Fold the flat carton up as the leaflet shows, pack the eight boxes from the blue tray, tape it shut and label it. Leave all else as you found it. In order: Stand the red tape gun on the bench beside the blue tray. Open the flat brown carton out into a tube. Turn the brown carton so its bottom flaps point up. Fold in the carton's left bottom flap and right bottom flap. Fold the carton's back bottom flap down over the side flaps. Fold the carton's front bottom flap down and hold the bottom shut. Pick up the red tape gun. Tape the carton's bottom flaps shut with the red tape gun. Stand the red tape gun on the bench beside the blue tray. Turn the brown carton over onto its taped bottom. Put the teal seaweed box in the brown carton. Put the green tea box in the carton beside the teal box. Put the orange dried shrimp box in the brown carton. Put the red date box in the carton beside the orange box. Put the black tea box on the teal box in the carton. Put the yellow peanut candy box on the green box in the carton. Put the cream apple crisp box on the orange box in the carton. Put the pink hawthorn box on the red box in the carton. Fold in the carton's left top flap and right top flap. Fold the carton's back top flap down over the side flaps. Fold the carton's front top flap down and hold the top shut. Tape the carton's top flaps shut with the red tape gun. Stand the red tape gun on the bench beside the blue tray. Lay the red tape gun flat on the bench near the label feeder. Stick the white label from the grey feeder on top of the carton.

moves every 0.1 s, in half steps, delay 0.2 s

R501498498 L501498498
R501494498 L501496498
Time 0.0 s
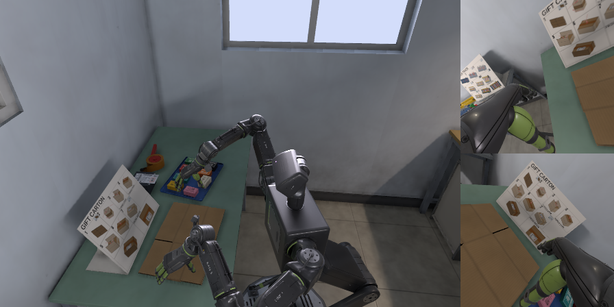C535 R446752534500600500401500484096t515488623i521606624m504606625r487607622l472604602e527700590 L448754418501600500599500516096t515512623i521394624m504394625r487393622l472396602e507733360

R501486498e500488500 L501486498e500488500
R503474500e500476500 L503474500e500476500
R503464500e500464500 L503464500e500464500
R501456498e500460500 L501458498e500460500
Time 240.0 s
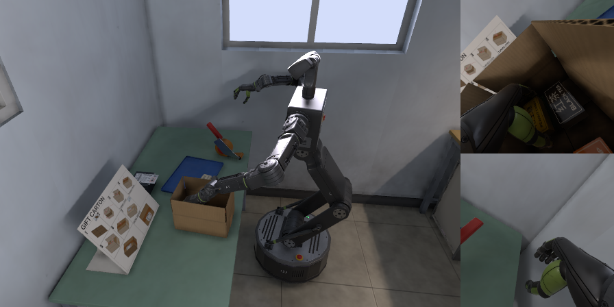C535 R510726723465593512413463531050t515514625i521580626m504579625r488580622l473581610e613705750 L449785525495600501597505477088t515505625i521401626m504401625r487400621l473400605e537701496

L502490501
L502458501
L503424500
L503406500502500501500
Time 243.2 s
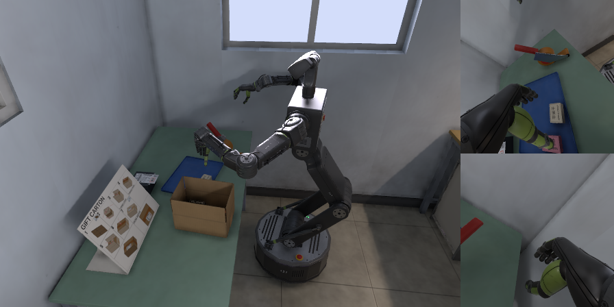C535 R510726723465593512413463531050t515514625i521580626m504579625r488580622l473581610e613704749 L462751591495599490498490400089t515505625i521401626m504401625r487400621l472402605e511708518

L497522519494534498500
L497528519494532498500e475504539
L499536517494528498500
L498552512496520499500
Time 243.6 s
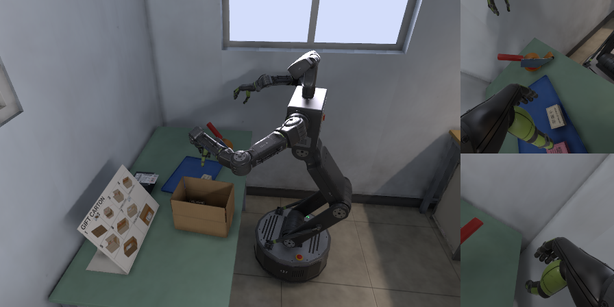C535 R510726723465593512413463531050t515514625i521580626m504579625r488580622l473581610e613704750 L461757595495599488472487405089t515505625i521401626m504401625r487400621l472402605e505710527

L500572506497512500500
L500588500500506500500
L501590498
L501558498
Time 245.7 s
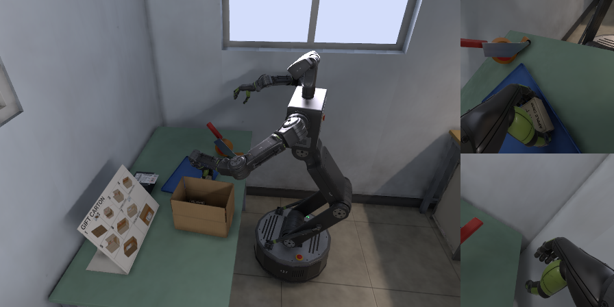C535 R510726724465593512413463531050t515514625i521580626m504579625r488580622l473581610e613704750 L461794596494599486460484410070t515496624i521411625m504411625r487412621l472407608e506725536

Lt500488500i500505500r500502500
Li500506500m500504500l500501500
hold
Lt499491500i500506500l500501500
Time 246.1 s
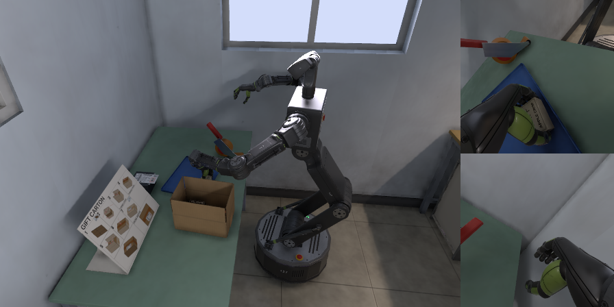C535 R510726723465593512413463531050t515514625i521580626m504579625r488580622l473581610e613704750 L461793596494599486460484410068t516493625i521411626m504410625r487411621l472412609e506725536

L500490500r500503500
L500450500e492472491
L501410498
L503394497500498500500
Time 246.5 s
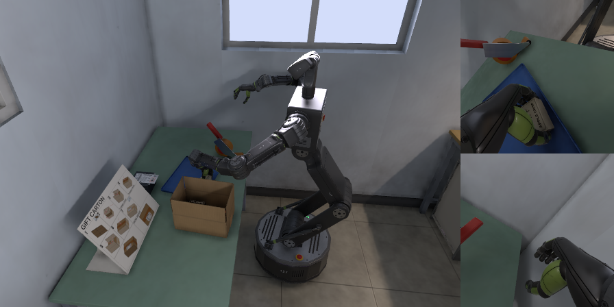C535 R510726723465593512413463531050t515514625i521580626m504579625r488580622l473581610e613704750 L460789596494599486460484410067t516494625i521411625m504411625r487412621l472413609e505723535

L504398495503494500500
L504410493503490500500
L503426490503484500500
L504440485504476501500
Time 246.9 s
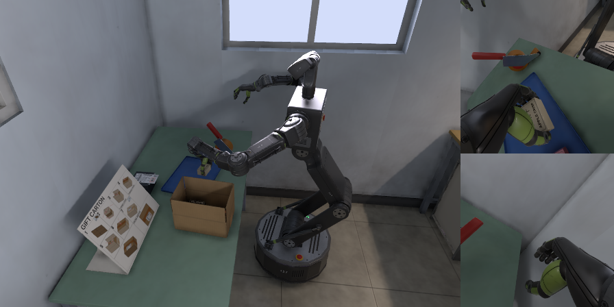C535 R510726723465593512413463531050t515514625i521580626m504579625r488580622l473581610e613704749 L461768595494599486464485408067t516494625i521411625m504411625r487412621l472413609e505714529

L506450481506468502500
L508460478507466504500
L507464477507464504500
L507464477506464502500
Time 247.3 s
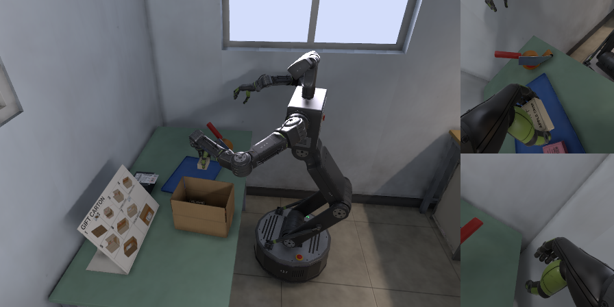C535 R510726723465593512413463531050t515514625i521580626m504579625r488580622l473581610e613704750 L462757592495599489485488402067t516494625i521411625m504411625r487412621l472413609e509710521

L508464478506464502500e531478461
L508464478507464504500e534476460
L508462478507464504500e534480463
L508464478506464502500e529478469
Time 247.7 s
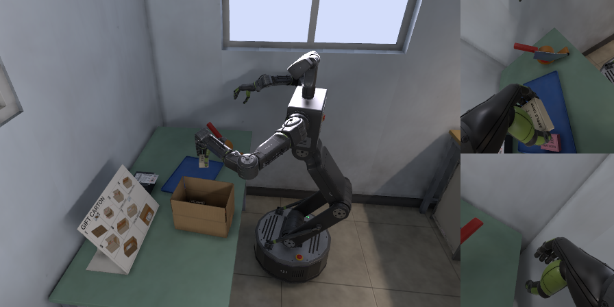C535 R510726723465593512413463531050t515514625i521580626m504579625r488580622l473581610e613704750 L463750587495600492513493401067t516494625i521411625m504411625r487412621l472413609e516706512

L507464477506464502500e529478472
L510466472507464504500e536482470
L513468466507464504500
L515474458506464502500
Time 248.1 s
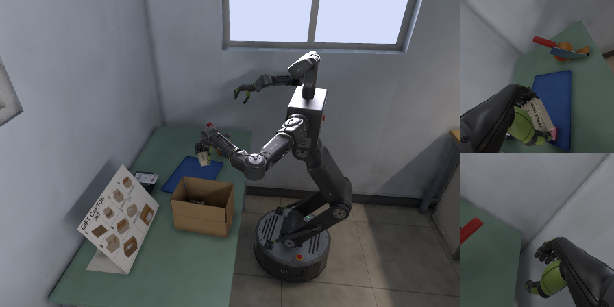C535 R510726723465593512413463531050t515514625i521580626m504579625r488580622l473581610e613704750 L464742582494600496540498408067t516494625i521411625m504411625r487412621l472413609e523701505

L516478450506464502500
L519484440506464502500
L523488433507464504500
L524490429507464504500
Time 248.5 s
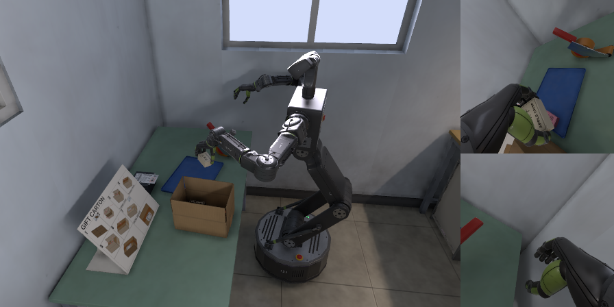C535 R510726723465593512413463531050t515514625i521580626m504579625r488580622l473581610e613705749 L467738571493600499563503423067t516494625i521411625m504411625r487412621l472413609e535696497

L525492424506464502500
L525492424505464504500
L525494424506466502500
L524492426506466502500
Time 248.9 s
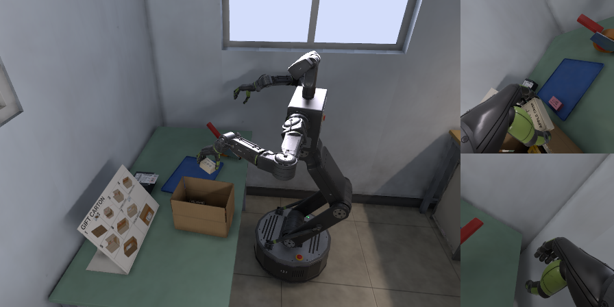C535 R510726723465593512413463531050t515514625i521580626m504579625r488580622l473581610e613705750 L472737555490600502582509444067t516494625i521411625m504411625r487412621l472413609e553688491

L524496429506464502500e570478494
L522508434503468500500e554484498
L517524446501474496500
L510548464499482489500
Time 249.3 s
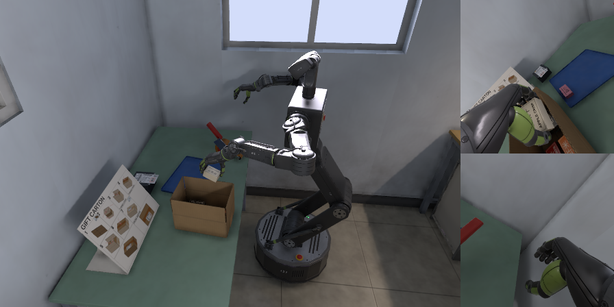C535 R510726723465593512413463531050t515514625i521580626m504579625r488580622l473581610e613704750 L477737540489599503594512467067t516494625i521411625m504411625r487412621l472413609e568682489

L502570479497488482500
L498590490495494478500
L496600499494500476500
L497602503494500476500
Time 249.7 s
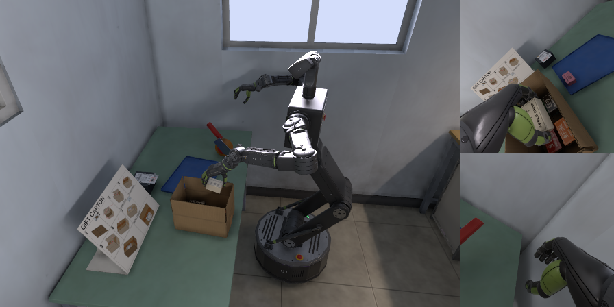C535 R510726723465593512413463531050t515514625i521580626m504579625r488580622l473581610e613704749 L478751534500600501597500477067t516494625i521411625m504411625r487412621l472413609e564683489

L497596503494500479500
L499584502496500486500
L502574501496500492500
L502566501
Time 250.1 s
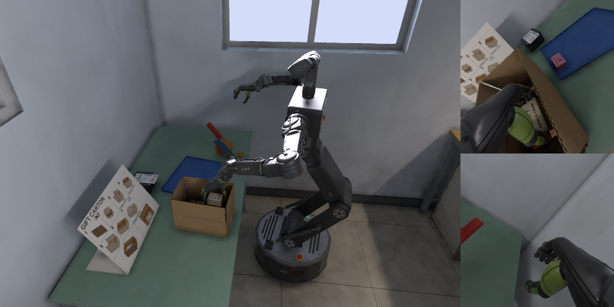C535 R510726723465593512413463531050t515514625i521580626m504579625r488580622l473581610e613704749 L478773534516599497596484477067t516494625i521411625m504411625r487412621l472413609e551689491

L502558501
L502532501
hold
hold
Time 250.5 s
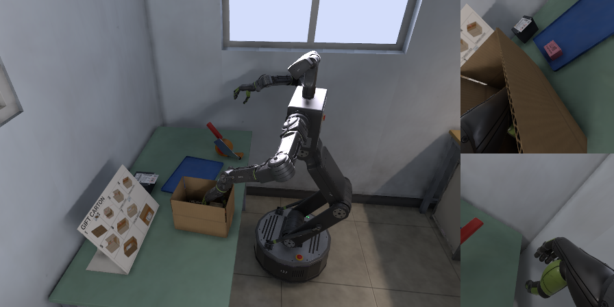C535 R510726723465593512413463531050t515514625i521580626m504579625r488580622l473581610e613704749 L478785534517598496596482477067t516494625i521411625m504411625r487412621l472413609e545693492

hold
hold
L500498500
hold
Lt500490500r501503500
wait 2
Lt500495500i500503500m500501500r500501500
L502496501t499500500i499500500m500501500r499500500
Lt500502500i500498500m500498500r500498500l500498500
Lt500504500i500496500m500495500r500495500
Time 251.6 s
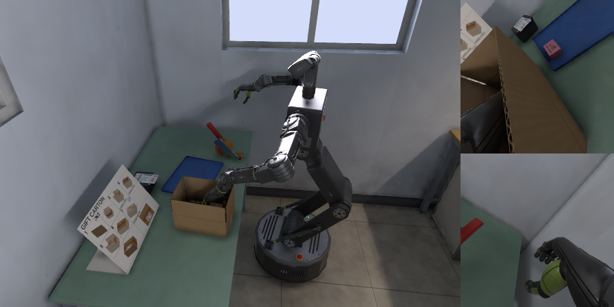C535 R510726723465593512413463531050t515514625i521580626m504579625r488580622l473581610e613704749 L478785534517598496596482477068t516495625i521411625m504411625r487412621l472413609e546693492

Lt500507500i500492500m500492500r500491500l500492498
Lt500507500i500494500m500492500r500493500l500492497
Lm500496500l500493497
Lt500501500
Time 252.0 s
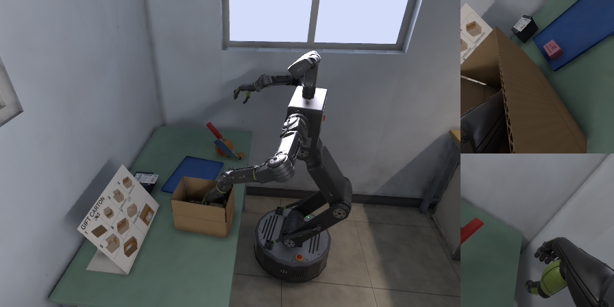C535 R510726723465593512413463531050t515514625i521580626m504579625r488580622l473581610e613704749 L478785534517598496596482477082t515501625i521404625m504404626r487404622l472407608e546693492

hold
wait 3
L502478501
L500442500
L501414498502500504500m500501500
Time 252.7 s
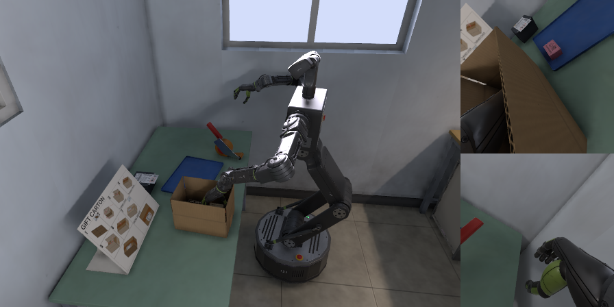C535 R510726723465593512413463531050t515514625i521580626m504579625r488580622l473581610e613704749 L478784534517598496596482477084t515503625i521403625m504403626r487403621l473406607e546692492

L506406500504500511500e547474490
L506402500504500517500
L506398500506500524500
L503400503506500526500
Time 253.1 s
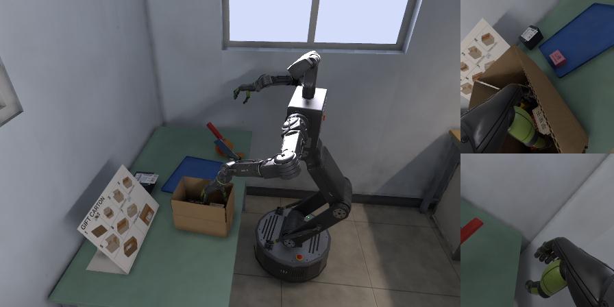C535 R510726723465593512413463531050t515514625i521580626m504579625r488580622l473581610e613705750 L478767534511599498597488477084t515503625i521403625m504403626r487403621l473406607e556686490

L498408509505500525500
L486424520504502520500
L469446534502502513500
L453470549502504504500
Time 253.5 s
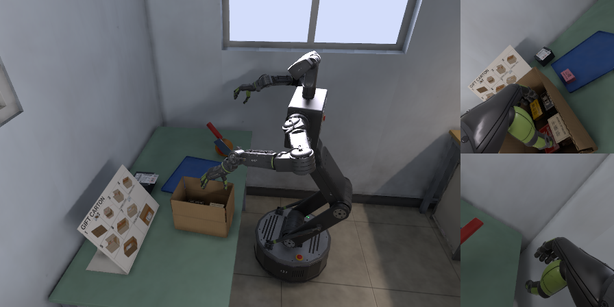C535 R510726723465593512413463531050t515514625i521580626m504579625r488580622l473581610e613705750 L477746535493600502597507476084t515503625i521403625m504403626r487403621l473406607e566682489

L437490565500504497500
L429502571500504494500
L428506575498504493500
L431510575498504493500
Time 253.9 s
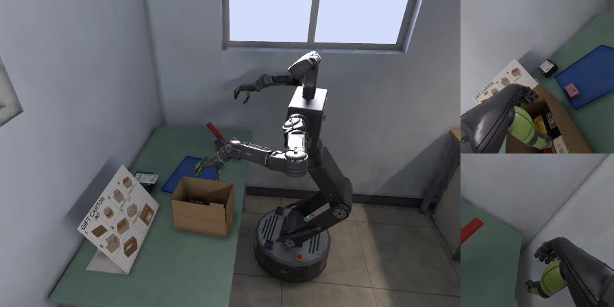C535 R510726723465593512413463531050t515514625i521580626m504579625r488580622l473581610e613705750 L466741547491600503596509474084t515503625i521403625m504403626r487403621l473406607e549690491

L435516573498504493500e399544548
L443528570496506492500
L452542566495508490500
L461560561496508489500
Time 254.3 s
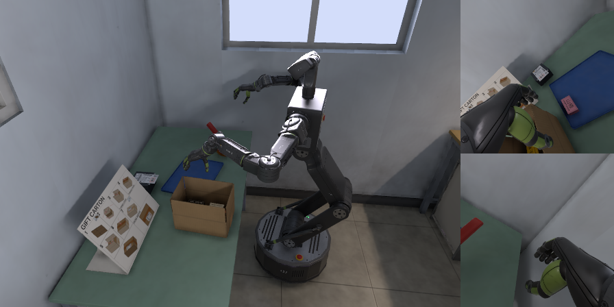C535 R510726723465593512413463531050t515514625i521580626m504579625r488580622l473581610e613705750 L451744563497600501595503470084t515503625i521403625m504403626r487403621l473406607e527700502

L468570557496508489500
L475580545496506492500
L484588531497504495500
L493592515500502497500
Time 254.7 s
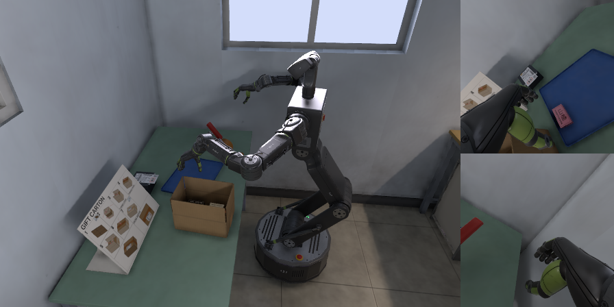C535 R510726723465593512413463531050t515514625i521580626m504579625r488580622l473581610e613704750 L443758576506600498593493465084t515503625i521403625m504403626r487403621l473406607e514709514

L499596504
L503576500e498522512
L503536500
hold
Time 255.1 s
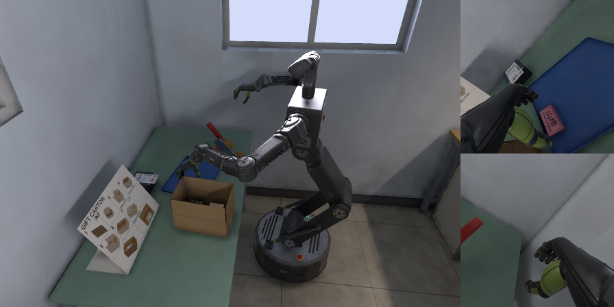C535 R510726723465593512413463531050t515514625i521580626m504579625r488580622l473581610e613704750 L441779580509600497593490463084t515503625i521403625m504404626r487403621l473406607e513716519

hold
hold
hold
hold
hold
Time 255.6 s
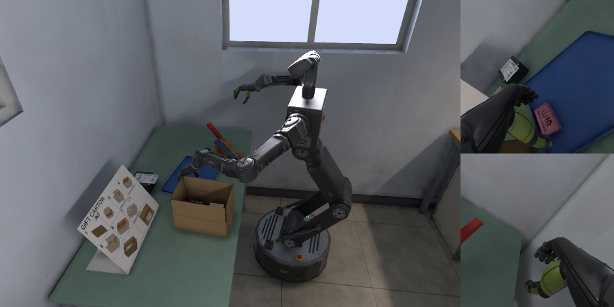C535 R510726723465593512413463531050t515514625i521580626m504579625r488580622l473581610e613704749 L441781580508600497593491463084t515503625i521403625m504404626r487403621l473406607e513716519

L503498497
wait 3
L504522501t500501500i500499500m500499500r500499500l499496498
L509548502
L507560501
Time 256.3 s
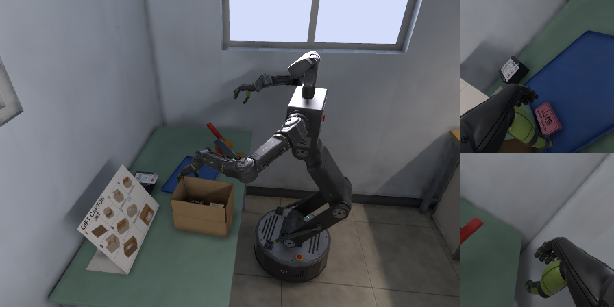C535 R510726723465593512413463531050t515514625i521580626m504579625r488580622l473581610e613704750 L441782579508600497593491464084t515503625i521403625m504403626r487403621l473406607e513716519

L503552500
L503530500
hold
hold
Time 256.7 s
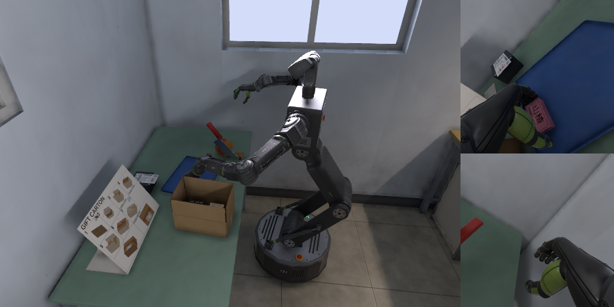C535 R510726723465593512413463531050t515514625i521580626m504579625r488580622l473581610e613704750 L442793580509600497593491463086t515504624i521402625m504403626r487402622l473405607e513721521

L503498500
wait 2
L500498500
hold
L502498501
hold
